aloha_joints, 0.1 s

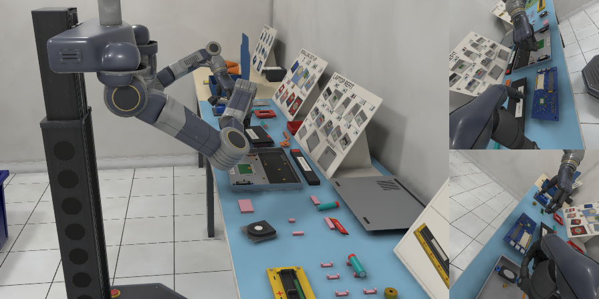R joints -7 59 -62 76 64 -69 -20, 404 199 72, 0 3 -100, 1 100 3, 0, tips 17 41 106, 20 50 107, 7 44 64, -10 41 57, -21 41 52. L joints 84 64 -57 74 91 -104 -73, 394 473 114, 0 0 -100, -50 87 0, 96, tips 15 9 124, 23 -103 125, 7 -103 125, -10 -41 66, -22 -39 59. Torso joints 529. Base. Camera 219 -1321 620, 9 93 -36, 100 -10 0
[1.466, 1.109, -0.987, 1.290, 1.588, -1.807, -1.282, 1.00, 0.015, 0.009, 0.124, 0.023, -0.103, 0.125, 0.007, -0.103, 0.125, -0.010, -0.041, 0.066, -0.022, -0.039, 0.059, -0.123, 1.026, -1.085, 1.329, 1.125, -1.196, -0.351, 0.00, 0.017, 0.041, 0.106, 0.020, 0.050, 0.107, 0.007, 0.044, 0.064, -0.010, 0.041, 0.057, -0.021, 0.041, 0.052, 0.529, 0.000, 0.000, 0.000]

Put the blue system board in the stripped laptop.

[1.482, 1.086, -0.984, 1.331, 1.575, -1.785, -1.239, 1.00, 0.015, 0.009, 0.124, 0.023, -0.103, 0.125, 0.007, -0.103, 0.125, -0.010, -0.040, 0.066, -0.022, -0.039, 0.059, -0.086, 1.010, -1.089, 1.371, 1.115, -1.211, -0.338, 0.00, 0.020, 0.056, 0.095, 0.023, 0.036, 0.096, 0.007, 0.044, 0.063, -0.010, 0.041, 0.057, -0.021, 0.041, 0.052, 0.529, 0.000, 0.000, 0.000]
